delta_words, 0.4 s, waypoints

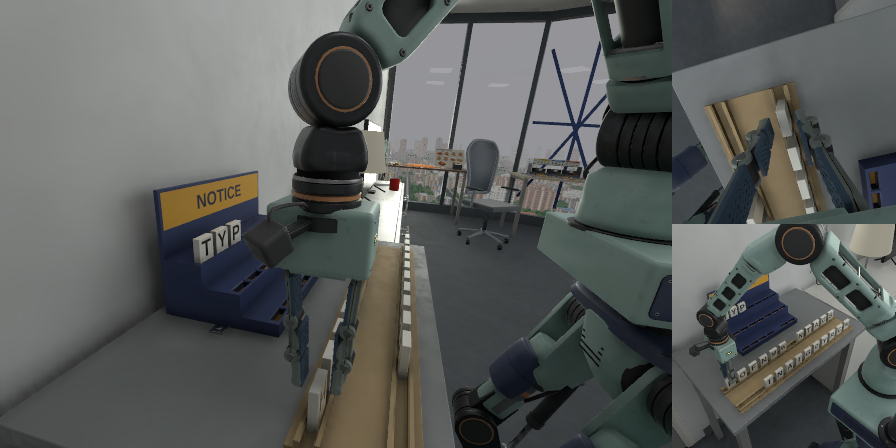R -3 240 270, 1 100 -1, -97 1 23, 30. Base. Camera 312, 2 28 96, 100 -6 0

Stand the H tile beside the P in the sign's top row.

R down 22 tipaway 0 B500500500
